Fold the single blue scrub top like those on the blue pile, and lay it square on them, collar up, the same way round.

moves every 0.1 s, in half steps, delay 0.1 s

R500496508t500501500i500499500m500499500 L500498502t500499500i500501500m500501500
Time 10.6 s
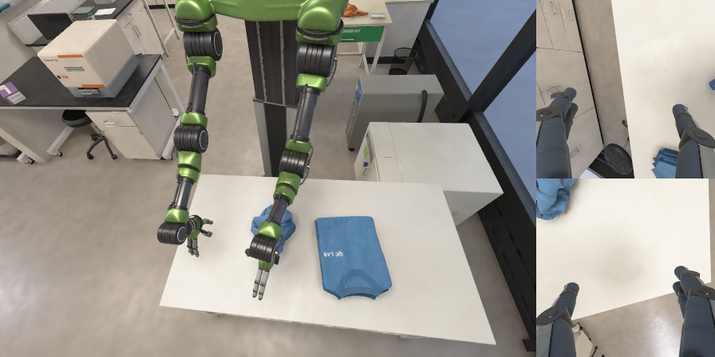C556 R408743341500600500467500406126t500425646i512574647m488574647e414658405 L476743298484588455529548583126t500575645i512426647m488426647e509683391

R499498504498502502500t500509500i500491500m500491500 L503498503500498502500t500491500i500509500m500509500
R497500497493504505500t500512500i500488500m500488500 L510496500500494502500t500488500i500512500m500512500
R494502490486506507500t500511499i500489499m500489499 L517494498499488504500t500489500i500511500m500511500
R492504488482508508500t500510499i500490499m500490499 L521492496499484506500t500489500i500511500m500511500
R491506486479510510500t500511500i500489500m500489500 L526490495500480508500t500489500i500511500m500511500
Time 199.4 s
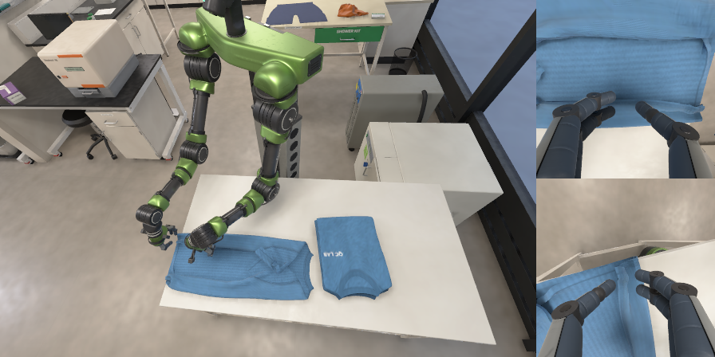C556 R361767350503596526517474595026t500478645i512521647m488521647e394708433 L405762332500600500402500520026t500522646i512478646m488479646e477729393

R513496493 B500500496
R507498496 B500500497
hold
hold
hold
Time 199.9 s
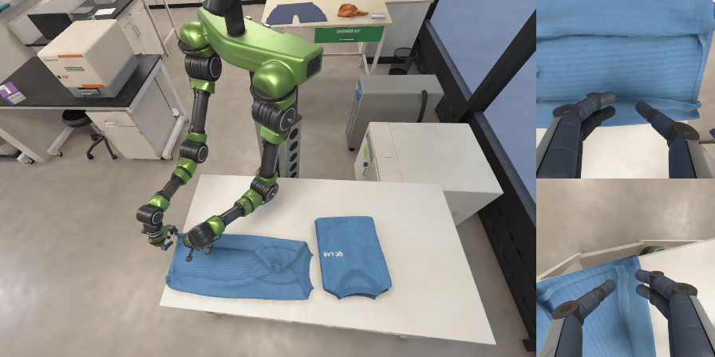C556 R362767349503596526517474595026t500478645i512521647m488521647e394707433 L403762333500600500402500522026t500522646i512478646m488479646e475729393

R502498504497494500500t500499500i500501500m500501500 L494498497t500501500i500499500m500499500
R503498506496488499500 L487498493497498500500
R502498507493482499500 L481498488497496500500
R500498508493476499500 L475500485497496500500
R502498510490472499500 L471500481497496500500
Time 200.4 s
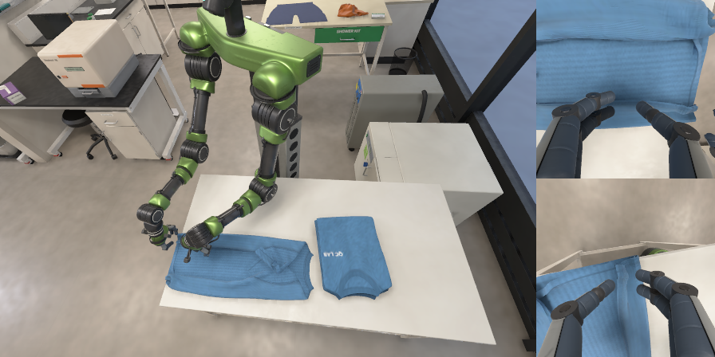C556 R362767350501597524511476597028t500477646i512522647m488522647e394708434 L401762332500600499402500520028t500523646i512477647m488478646e474729392

R503500511490468499500 L465500479496494502500
R503500511489464498500 L462500476494494500500
R505502513487460499500 L458502475494494500500
R506502511486458498500 L455504472494494500500
R505504510486456498500 L454506473493492502500
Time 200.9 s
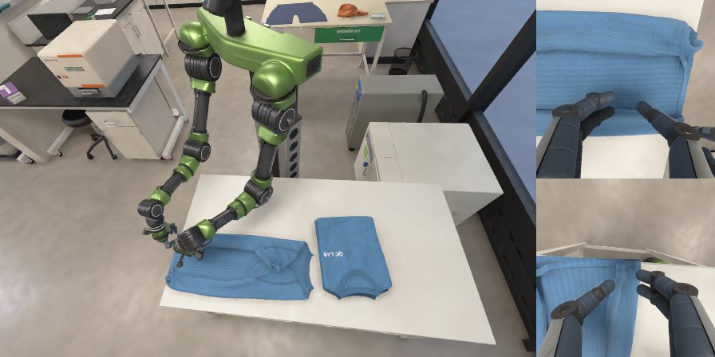C556 R362767351497599516486484598028t500477646i512522647m488522647e395712439 L393763326500600496401501517028t500523646i512477647m488478646e469726388

R503504511486456498500 L455506475494492503500
R503504511486456498500 L457506473494492503500
R505504513486456498500 L457506473494494500500
R505504510486456498500 L455506475494494500500
R503504511486456498500 L457508476493494502500
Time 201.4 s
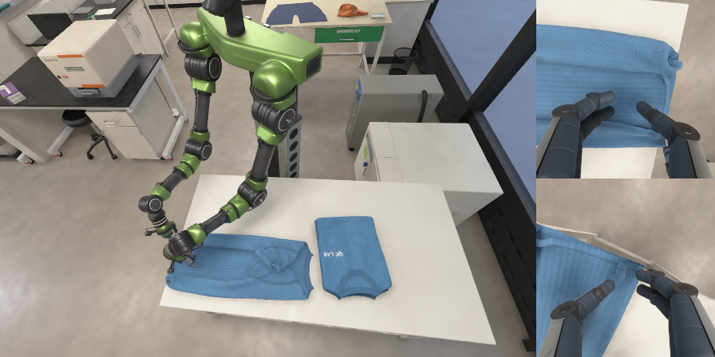C556 R363768353495600504455494589028t500477646i512522647m488522647e394716444 L384765320500600493401501511028t500523646i512477647m488478646e463723383

R505506510487456499500 L457508476493492502500
R505506510489456500500 L458508477493492502500
R505508510490456502500 L458508477493492502500
R505510510492456503500 L458512477
R506510508493456504500 L460514479496494502500
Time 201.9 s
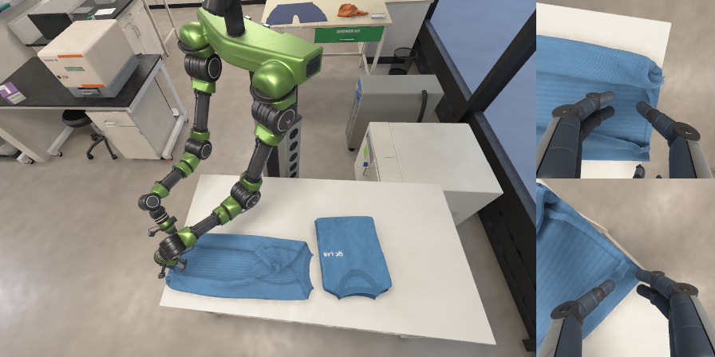C556 R364770354495600494429501570028t500477646i512522647m488522647e393717447 L374767315500599488400500506028t500523646i512477647m488478646e457719379

R506512508493454504500 L460518479494494500500
R506512508493456504500 L461522480494492500500
R506514508494458503500 L463522481494494500500
R504514507494462503500 L466524484496494502500
R503512506494466503500 L470522488496496502500
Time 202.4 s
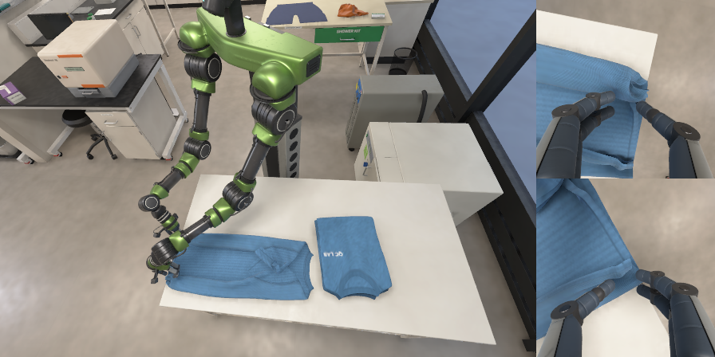C556 R365773355495599488410501544028t500477646i512522647m488522647e393717447 L366771310500599485400501501028t500523646i512477647m488478646e450714375

R504510504494470503500 L474520490496496502500
R504508504496474502500 L480516492496496502500
R504506504497480503500 L484512493
R503504506499488501500 L491508497497498500500
R502502504499494501500
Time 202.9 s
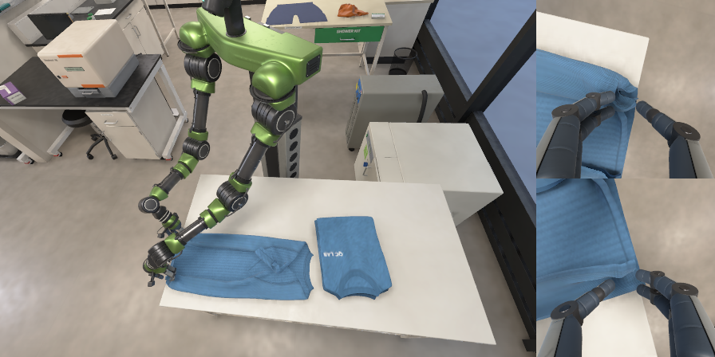C556 R365775356496599483403500526028t500477646i512522647m488522647e392716446 L361776307500599483400500498028t500523646i512477647m488478646e445710373

hold
L500498503
hold
R501498501
R501500501 L501500501
R503504503503498500500 L503504500503500500500
R504510501 L504508498
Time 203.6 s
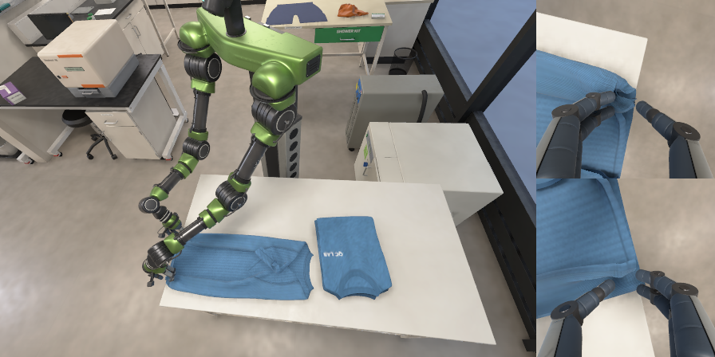C556 R365776356496598483403500524028t500477646i512522647m488522647e392716446 L360776307500598482400500498028t500523646i512477647m488478646e444709373

R504512501504498498500 L506510500503502500500
R504514501504498498500 L506514500
R504512501504498498500 L506512500501502501500
R504512501503498500500 L506512500503502500500
R504512501503498500500 L506512500
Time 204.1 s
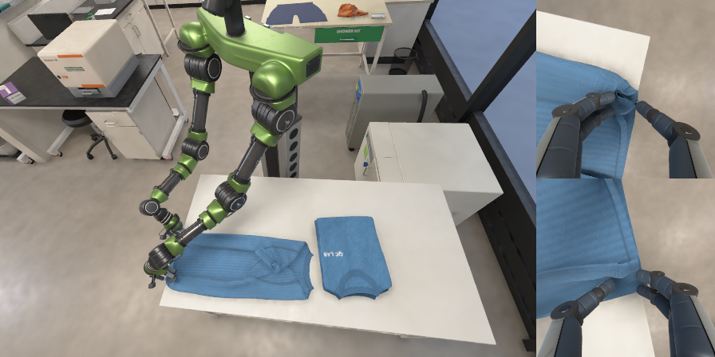C556 R366779356497599486403500523028t500477646i512522647m488522647e391715444 L361779307500599484400500499028t500523646i512477647m488478646e444708371

R506512503504498501500 L506512500503502500500
R506512503506498500500 L504512501
R506514503 L503512500
R504512501504498498500 L506512500503502500500
R504512501504496498500 L506512500
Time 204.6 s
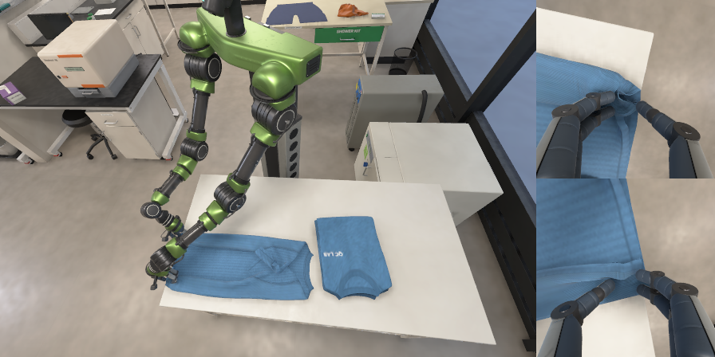C556 R367782356497599489402500521028t500477646i512522647m488522647e391713442 L362782306500599486400500500028t500523646i512477646m488478646e443707370

R504512501 L506512500503502500500m500499500
R504514501503496500500 L504512501
R504510501503498500500 L503508500
hold
L503502503501500501500m500499501
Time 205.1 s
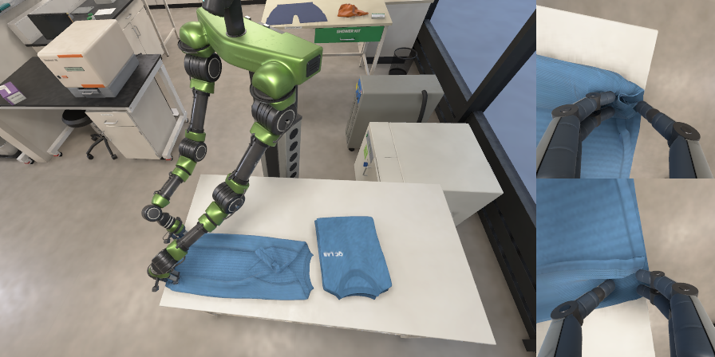C556 R368785356498600491402500519028t500477646i512522647m488522647e390711440 L362784306500599487400500501028t500523646i512478646m488478646e442705368

R500500503
hold
Rm500501499
Ri500500499 Lm500498502
R501502501 L503504503
hold
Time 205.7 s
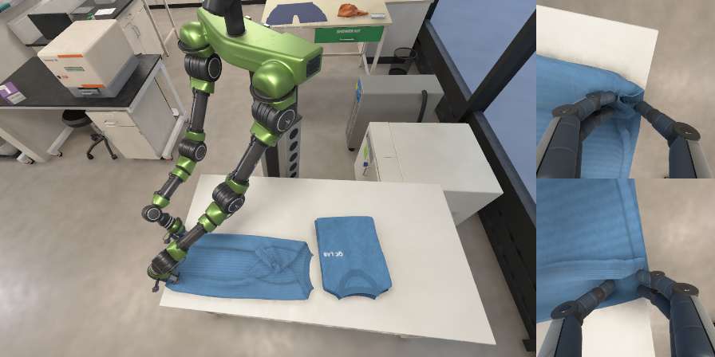C556 R368785356498600492402500519028t500477645i512522646m488522646e390711440 L362784306500599488400500501028t500523646i512478646m488478646e442705368

Rm500501501 L503504503i500500501
R501502501
Rt500499500i500500501 Lm500497501
R499504501
hold
Lm500497501
Ri500501500m500502501 Li500499500
hold
Lm500496501
hold
Rm500503501 Li500499499
Rt500502500i500498500m500500501 Lt500497500i500503500m500500501
Rt500505500i500495500m500496501 Lt500494500i500505500m500504500
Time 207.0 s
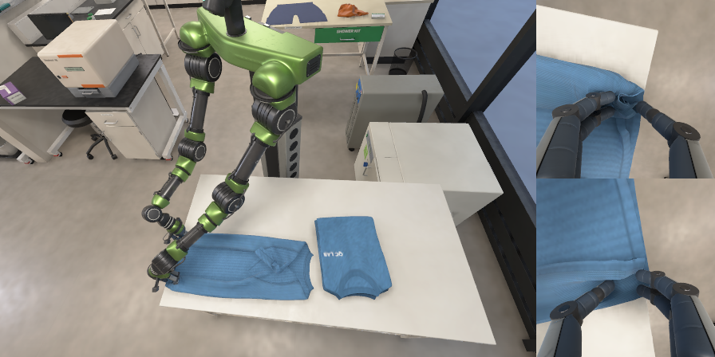C556 R367785356498600492402500519028t500476645i512522646m488522646e389711439 L362784306500599488400500501028t500523646i512477646m488478646e442705368

Lm500505500
R503504503t500505500i500495500m500495500 Lt500494500i500505500m500505500
Rt500505500i500495500m500495500 Lt500494500i500505500
R503504503t500505500i500495500m500495500 Lt500494500i500505500m500504501
Rt500505500i500495500m500495500 Lt500494500i500506500
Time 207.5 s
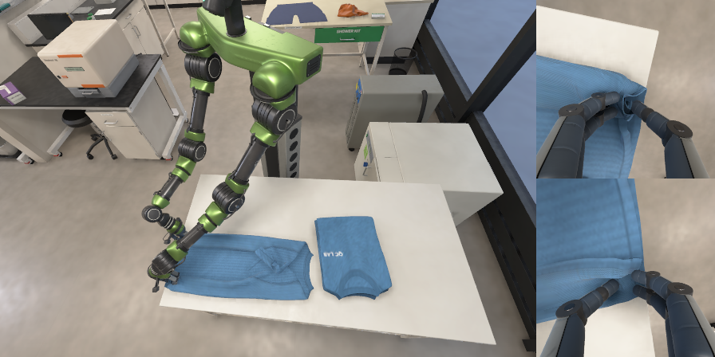C556 R368785356498600492402500519016t500483646i512516647m488516646e390711439 L362784306500599488400500501014t500515646i512484647m488482646e442705368

Rt500505500i500495500m500495500 Lt500494499i500506499m500505500
Rt500506500i500495500m500495500 Lt500493499i500506499m500506499
R500506503t500506500i500495500m500496500 Lt500493499i500506499m500501499
Rt500506499i500494499m500495500
R500504503t500507499i500494499m500495500 Lt500499499i500505500
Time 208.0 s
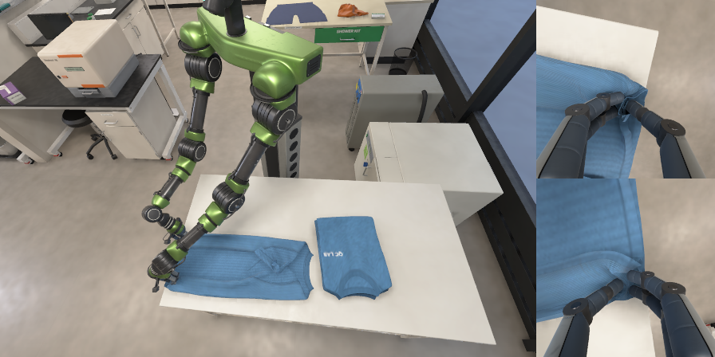C556 R368785356498600492402500519005t500489646i512510647m488511647e389711439 L362784306500599488400500501005t500509646i512490647m488484646e442705368

Rt500501499i500494500m500495500 Li500506499m500499500
Ri500495500m500499500 Li500507499
Ri500494499m500500499 Li500507499
Rt500506498i500497498m500496499 L502504504t500496498i500504498m500501500
Rt500518492i500489494m500487495 Lt500484493i500513494m500510497
Rt500527485i500480489m500479490 Lt500474485i500521488m500518493
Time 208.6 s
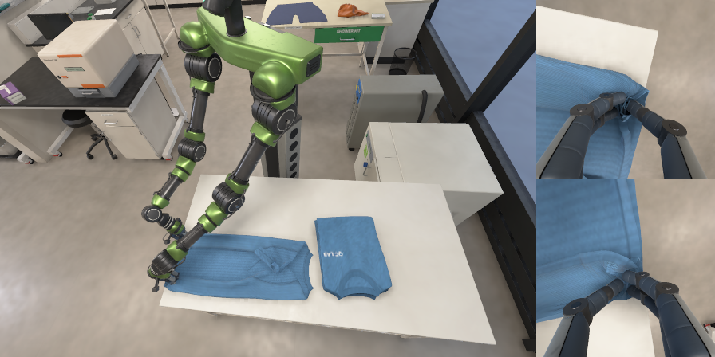C556 R367785356498600492402500519000t500489646i512505647m488509646e389711439 L362784306500599488400500501005t500510646i512492648m488483646e442705368

Rt500530481i500476486m500477487 Lt500471481i500525485m500522490
Li500525486
R502504504m500478488 L502504504m500520491
Lt500474483
R502506504
Lt500477485
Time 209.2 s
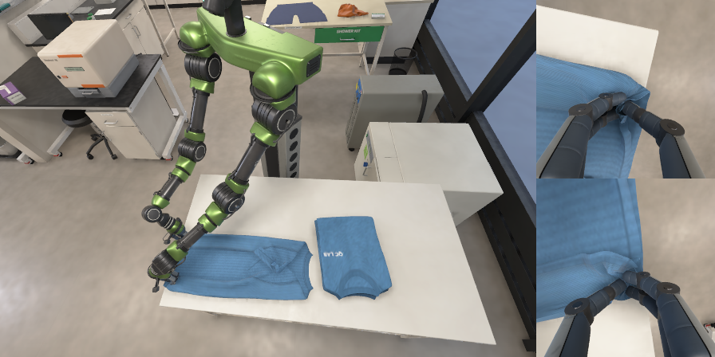C556 R367785356498600492402500519000t500492645i512505646m488506646e389711439 L362784306500599488400500501000t500503642i512492647m488488644e442705368

R502504504
L502504504
hold
R503506503
L502504504
hold
R502504504
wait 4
R504496504497500500500 L503496503499500499500
R504488504494502500500 L504488504
R507476504492502500500 L506478505497500500500
R507466504490502502500 L509470505494502500500
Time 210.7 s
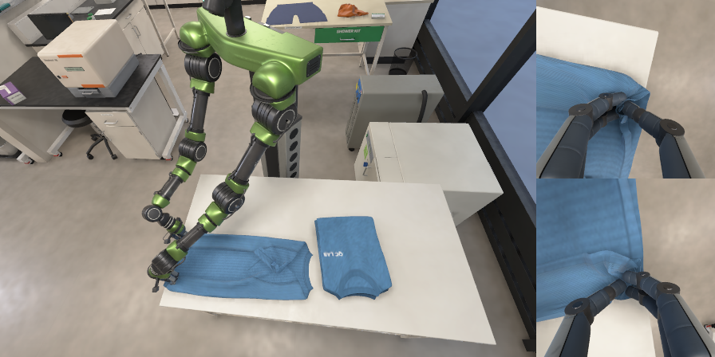C556 R368785356498600491402500519000t500492644i512505646m488506645e390712440 L362784305500599487400500501000t500503642i512492647m488488644e442705368

R510456504487502502500 L510460504
R513450504486502503500 L513452504493502499500
R513448504483504503500 L511448502494500500500t500478486
R514446502483504503500 L513448501492502500500
R514446502483504503500 L513448501
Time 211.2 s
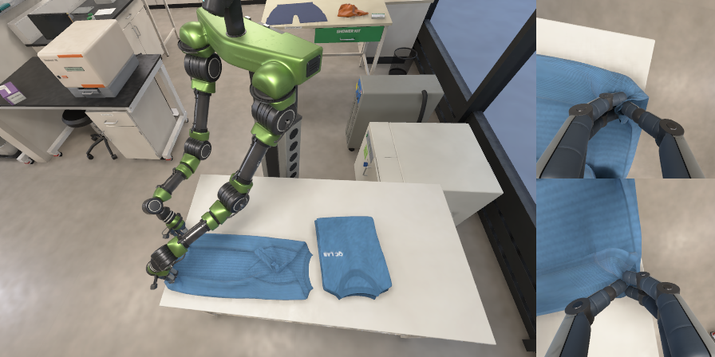C556 R370776356496598482402500521000t500493644i512504646m488506645e394717447 L364776306500599484400500502000t500502642i512493647m488488644e447710372

R514448502486504503500 L516448501493502499500
R516448504486504503500 L516446501494502500500
R517450502486504503500 L518448501494502500500
R517454502486504503500 L517452499494502500500
R516458501486502503500 L514456500494502500500
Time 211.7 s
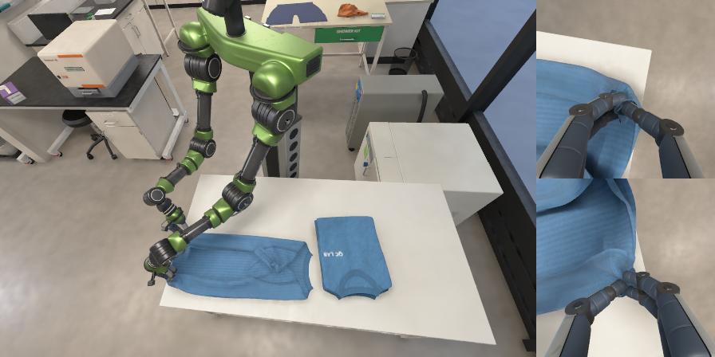C556 R372765356493595471403500524000t500493644i512504646m488505645e397722454 L367766305499598479400500504000t500502642i512493647m488488644e450714374

R514464502489502503500 L513464501494502500500
R511470502492502503500 L510470501
L507480501
hold
hold
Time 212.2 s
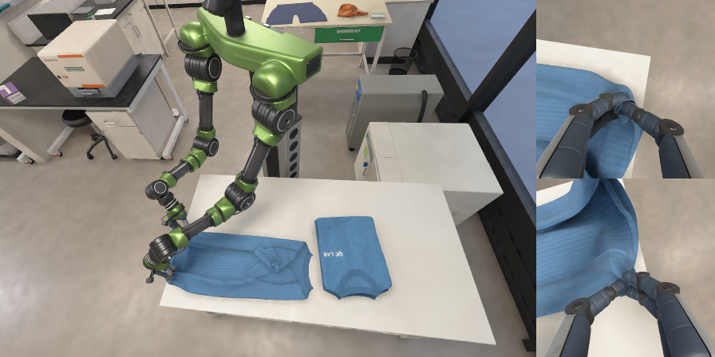C556 R375758356490593464403500526000t500493644i512504646m488505645e400724457 L370758305499597476400500505000t500502642i512493647m488488644e452715376

R501498501
L501498501
hold
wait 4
R503488503497500500500 L503488500497502500500
R504478504 L506476500
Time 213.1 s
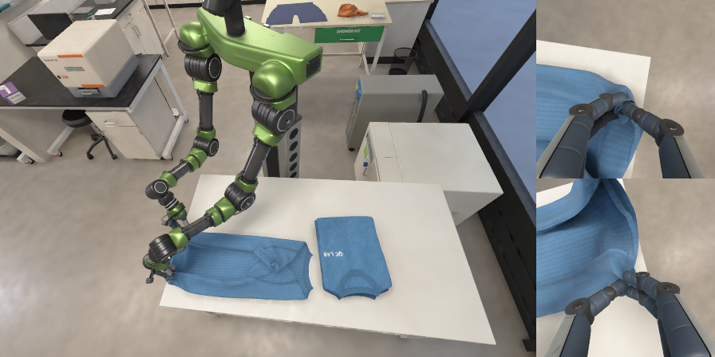C556 R375758355490593464403500526000t500493644i512504646m488505645e400724457 L370758305499597476400500505000t500502642i512493647m488488644e452715375

R509464505493500502500 L508464497494502500500
R511456505493500502500 L511456494494500500500
R516448507490502502500 L515446492494500500500
R519440506490502502500 L517440491494500500500
R521436506489502503500 L519436491492502500500
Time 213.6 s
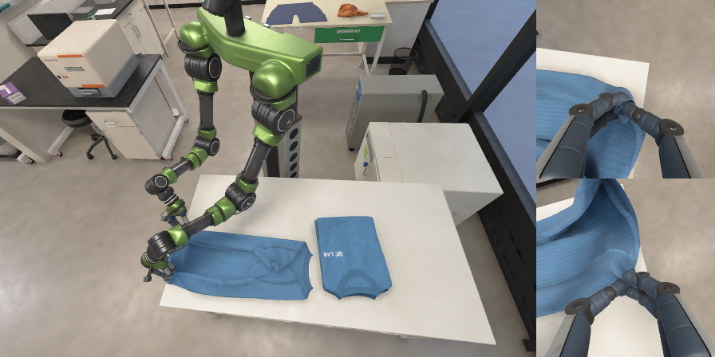C556 R377750356489591460404500527000t500493644i512504646m488505645e401724458 L372750303499596473400500506000t500502642i512493647m488488644e452715375

R523434505489500503500 L519434491492502500500
R523436505489500503500 L522434494492502500500
R524436503489500503500 L522434494492502500500
R524436503490502502500 L524434495492502500500
R527436503490502502500 L527436495492504500500
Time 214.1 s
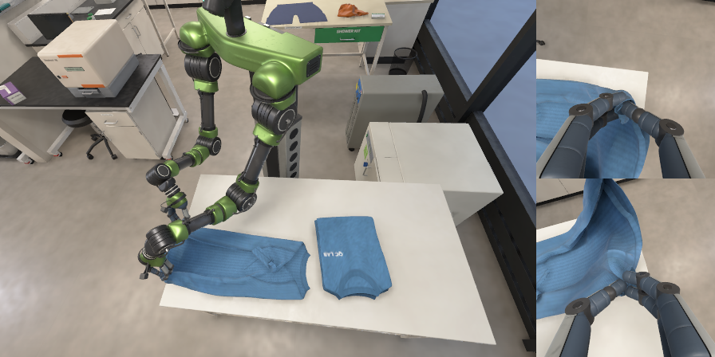C556 R382737356487587453404500527000t500493644i512504646m488505645e402725459 L376736301498594467400500507000t500502642i512493647m488488644e453715375

R527436503490500502500 L528436496492504500500
R530438503492500503500 L528438496492504500500
R528442502492500503500 L527442495492502500500
R526448502492500503500 L525448496493502502500
R523458502493500502500 L521456498494502500500
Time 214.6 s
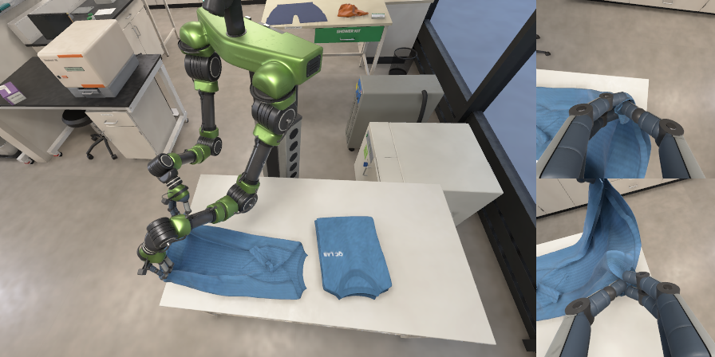C556 R387724356485584447404500528000t500493644i512504646m488505645e404725458 L382724299496592461400500510000t500502642i512493647m488488644e454715373

R519466504494500500500 L518466501
R511480502497500500500 L511478502
L506488503
R501496501
hold
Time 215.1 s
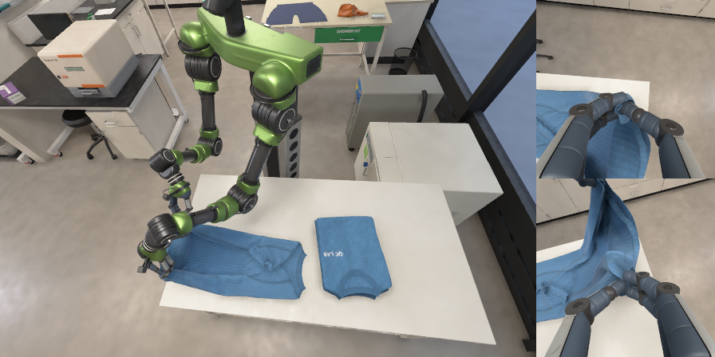C556 R390719356485582445404500527000t500493644i512504646m488505645e404725457 L384718299496591460401500511000t500502641i512493647m488488644e454715372

hold
hold
hold
hold
R500498506
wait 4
L500498503
B498502500
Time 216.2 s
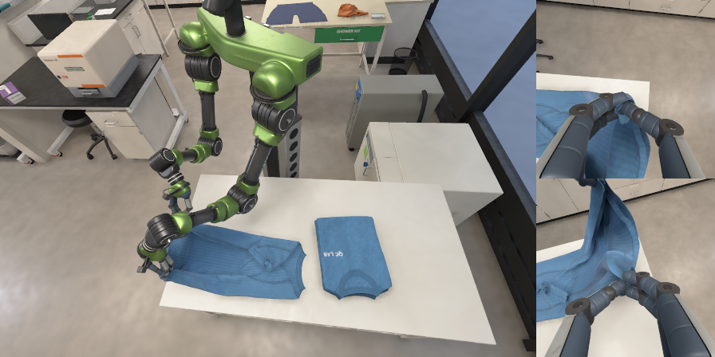C556 R390718356485582445404500527000t500493644i512504646m488505645e404725457 L384718299496591460401500510000t500502641i512493647m488488644e454715372

B492509500
L502496504499500501500 B483519500
L509496503 B473530500
B466538500
B460544500
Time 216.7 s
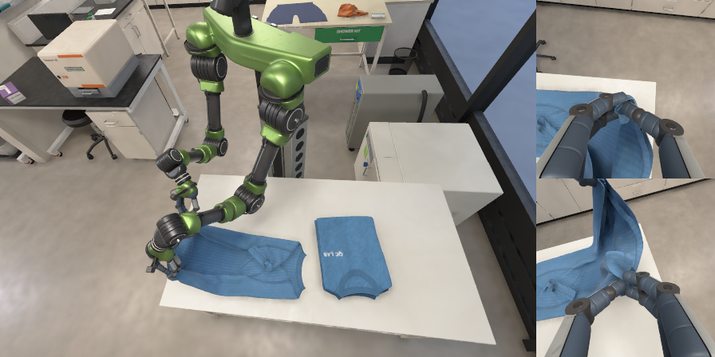C556 R401719356485582445404501527000t500493644i512504646m488505645e413725457 L394719299496591459401500510000t500502641i512493647m488488644e463715372

B457548500
B456549500
B457548500
B461544500
B466538500
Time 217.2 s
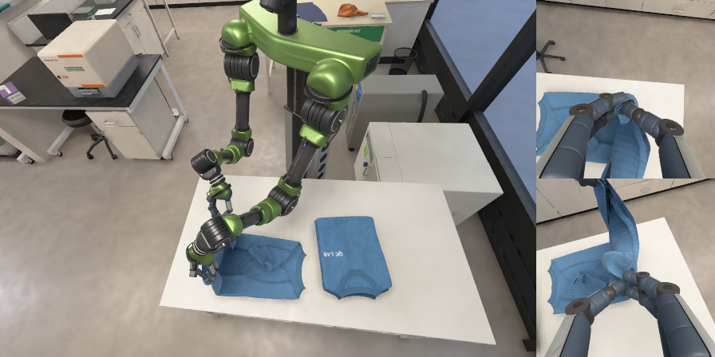C556 R435718353485582445404500527000t500493644i512504646m488505645e446725454 L429718295495591459401500510000t500502641i512493647m488488644e495715369

B473530500
B481521500
B490510500
hold
hold
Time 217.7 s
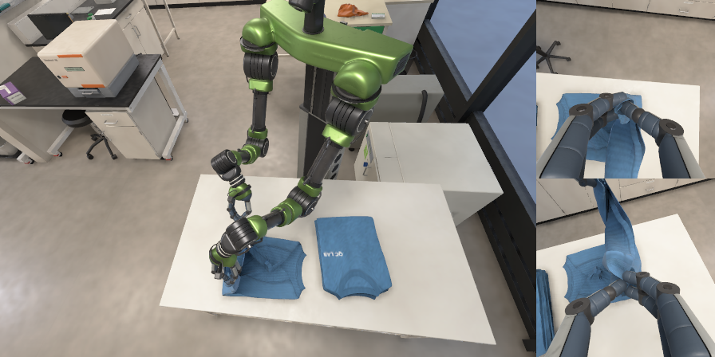C556 R451718351484582445404500527000t500493644i512504646m488505645e464725452 L445718294495591459401499511000t500502641i512493647m488488644e514715367

hold
hold
L510496501500500500500
hold
hold
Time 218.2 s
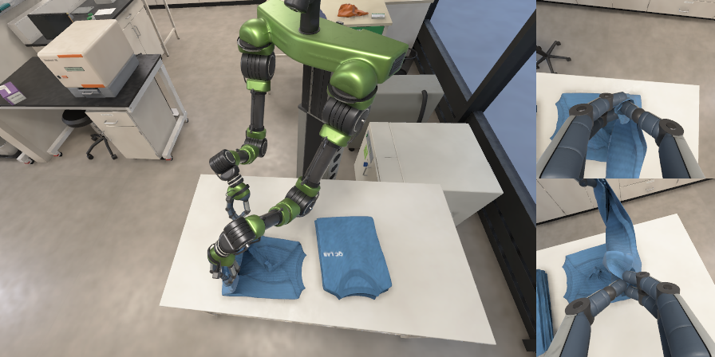C556 R450718352485582445404500527000t500493644i512504646m488505645e464725452 L444718294496591459401500511000t500502641i512493647m488488644e514715368

hold
hold
hold
hold
hold
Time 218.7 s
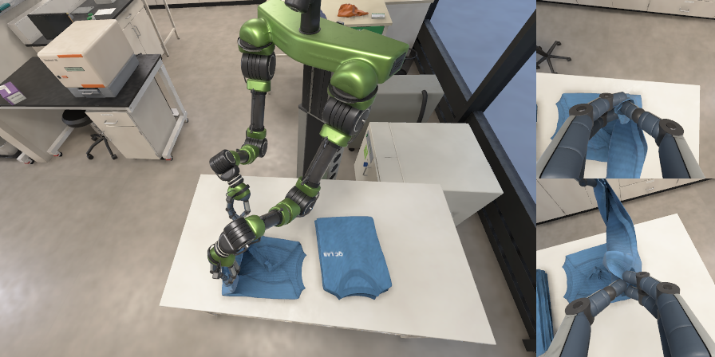C556 R450718351485582445404500527000t500493644i512504646m488505645e464725452 L444719294496591459401500511000t500502641i512493647m488488644e514715367

hold
hold
hold
R507506501501500499500 L507506501
R518514501503498500500 L518512501503500500500
R530524500506498500500 L528522499506500500500
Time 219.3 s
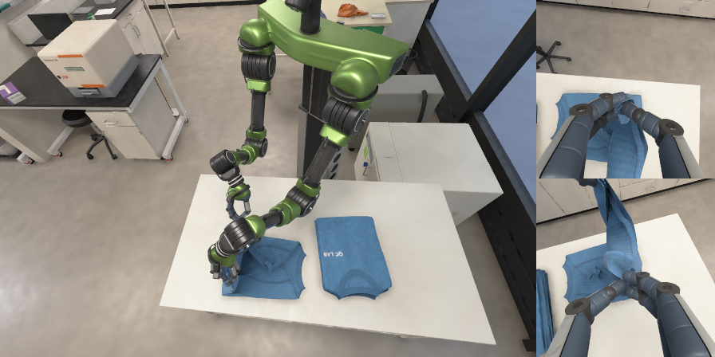C556 R450719351485582445404501527000t500493644i512504646m488505645e464725452 L444719294496591460401500511000t500502641i512493647m488488644e514715368

R537528499507496498500 L537528499508500500500
R544536497508496497500 L544536497510500498500
R548540496510496498500 L549542497510500498500
R552546497510496498500 L551544495511500500500
R552546497510496498500 L554546495511500500500
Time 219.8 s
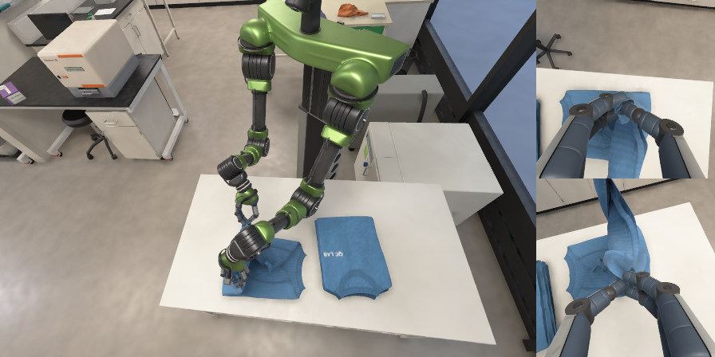C556 R459726351487586450403500525000t500493644i512504646m488505645e467725453 L453726293496594465401500511000t500502641i512493647m488488644e519717368

R552548497511494497500 L554546495511500500500
R552546497511494497500 L555546497510500498500
R552548497511494497500 L554548498513500498500
R552546497511496497500 L551546498513500498500
R552548497511496497500 L552548497510500498500
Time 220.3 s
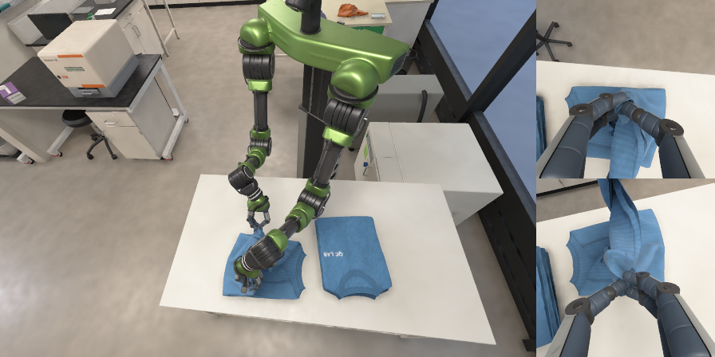C556 R470737349490590457402500521000t500493644i512504646m488505645e470726453 L464737292497596474401500511000t500502641i512493647m488488644e526721370

R552548497510496498500 L551546498510500498500
R551548495510496498500 L552548497508502500500
R551548495510494498500 L551548498510502498500
R551548495511494497500 L551548498508502500500
R549548497511494497500 L551548498507502498500
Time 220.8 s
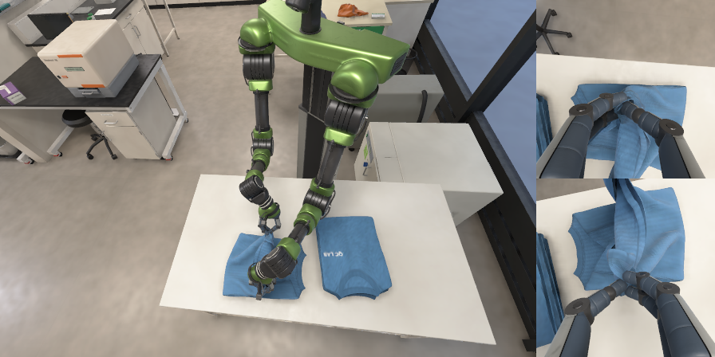C556 R481747348493593464402500518000t500493644i512504646m488505645e473726453 L475747291498598481401500512000t500502641i512493647m488488644e532723371

R549548497511496497500 L551548498507502498500
R549546497510496498500 L551548498508502497500
R547544497510496498500 L545544498508502500500
R541540497507496498500 L540540499507502498500
R532534497507498498500 L534532499506502500500
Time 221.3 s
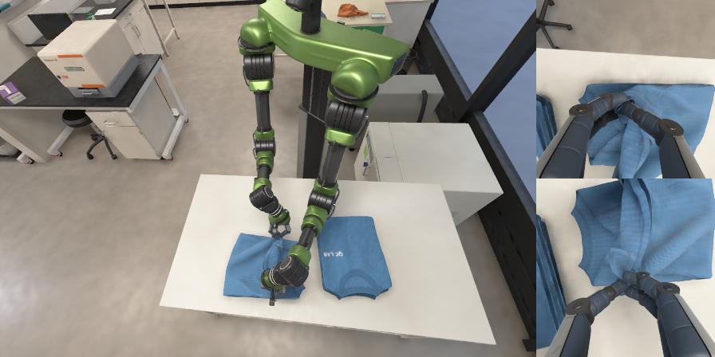C556 R491758347495596471401500515000t500493644i512504646m488505645e476725450 L485758290498599487401500513000t500502641i512493647m488488644e536724372

R527526498504498498500 L527526500504502498500
R517514499
R509506503501498499500 L509506503
hold
hold
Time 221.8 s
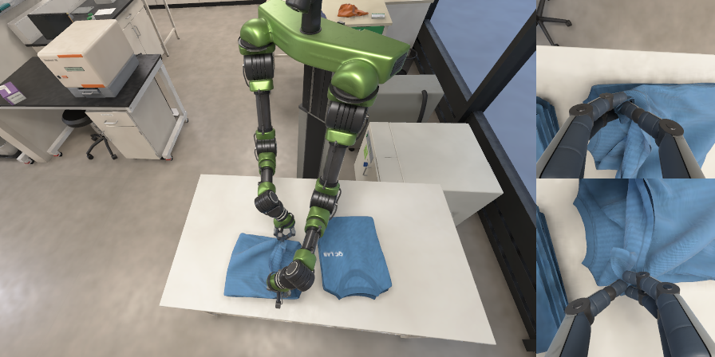C556 R495762346497597474401500514000t500493644i512504646m488505645e478724449 L489762290499599489401500514000t500502641i512493647m488488644e538725372

L500498503
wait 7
R501500501 L501498501
R507502501501500501500 L509500503501500501500
R517504499 L516504501503500500500
R525508499503498500500 L525508499
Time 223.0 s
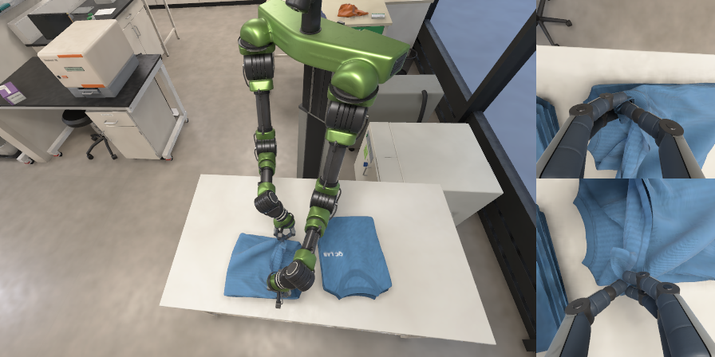C556 R495762346497597474401500513000t500493644i512504646m488505645e478724448 L490762290499599489401500514000t500502641i512493647m488488644e538725372

R534512499506498500500 L532512497504500498500
R538516497507498498500 L540516499506500500500
R542520496507498498500 L542520499506502500500
R542524496506498500500 L544524500506502500500
R542526496506498500500 L542526499507502498500
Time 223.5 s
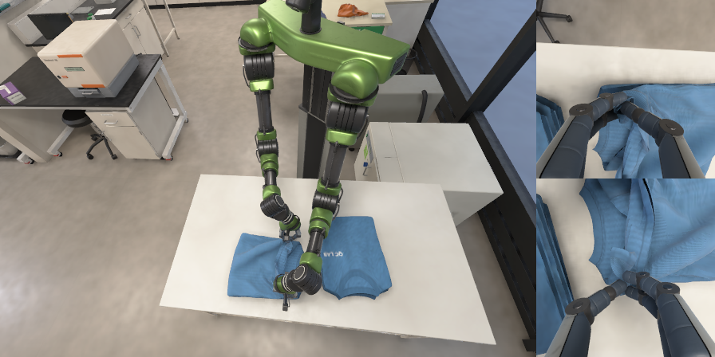C556 R502765345497598478401500512000t500493644i512504646m488505645e480722445 L496765289499600493401500514000t500501641i512493647m488488644e541725372

R539530496507496498500 L541528500507500498500
R538530494507498498500 L538530500507500498500
R535532495508498500500 L537532502
R535534495508500500500 L533534503504500498500
R530534495508500500500 L530534503
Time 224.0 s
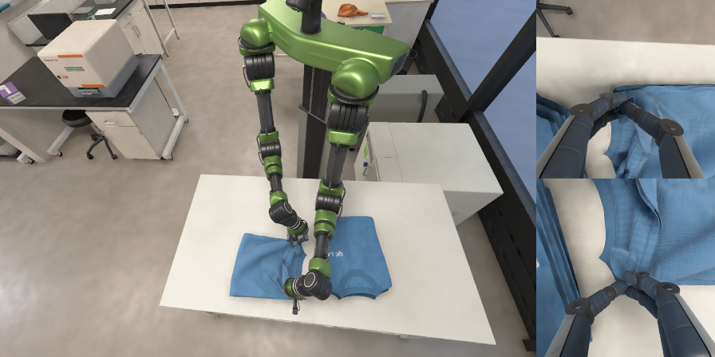C556 R511772344498599484401499511000t500493644i512504646m488505645e483720441 L505772289499600498401500515000t500501641i512493647m488488644e543725371

R525532496507500498500 L526532505504500498500
R520528496506500497500 L521528504
R514522500504500498500 L516522504503500500500
R508514500
hold
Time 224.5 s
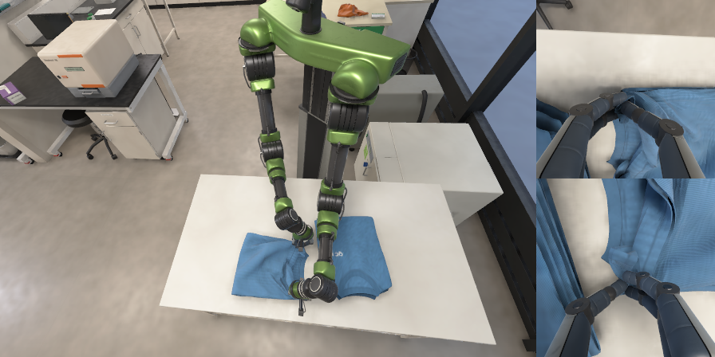C556 R516779342499599489401500511000t500493644i512504646m488505645e485716436 L510779289500600500401500515000t500501641i512493647m488488644e545725371

L502500504
hold
hold
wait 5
R503500503t500527483i500477487 L504498501m500518492
R507500501t500518489i500486492m500487493 L508500500t500487492i500516491m500512495
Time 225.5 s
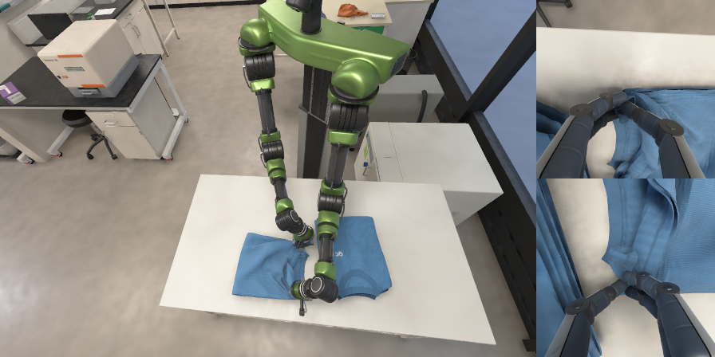C556 R516780342498599489401500511000t500493644i512504646m488505645e485716435 L511780289500600500401500515000t500501641i512493647m488488644e545725372

R513500501t500496498i500507498m500508499 L511500500t500510501i500495498m500495500
R516500501t500477501i500526500m500525501 L513498501t500527504i500479500m500481502
R517496499t500470502i500530501m500528502 L516494501t500534505i500478501m500478502
R515492498i500524501m500523501 L517490502t500528503i500476501
R515484498t500489500i500511500m500511500 L516484504t500513500i500487500
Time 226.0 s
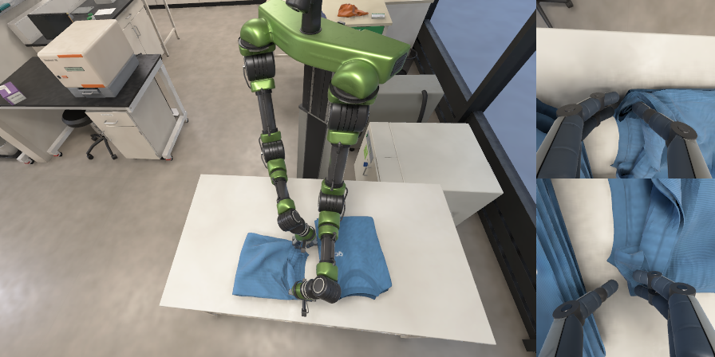C556 R518780342498599489401500511031t500475645i512524646m488524646e486716435 L513780289500600500401500515030t500524645i512479646m488473646e546725371

R513478498t500497500m500505500 L514480505t500503500m500497500
R510474498 L510474507
R506472500m500500501 L507472510
R501472499497500500500 L505472510
R500472500 L502472510
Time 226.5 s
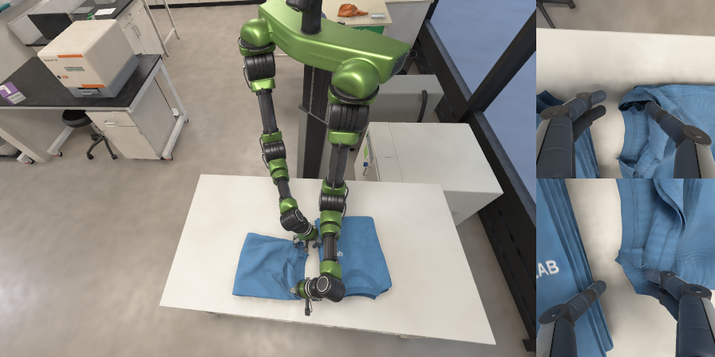C556 R521776341498599489401500511053t500464645i512534646m488535646e487715434 L516776289500600500401500515052t500536646i512466646m488466647e546726372

R499472499 L502472510
R499472499497500500500 L500472508500498500500
R498472496 L500472508
R498474496 L499474507
R497478497 L499476507
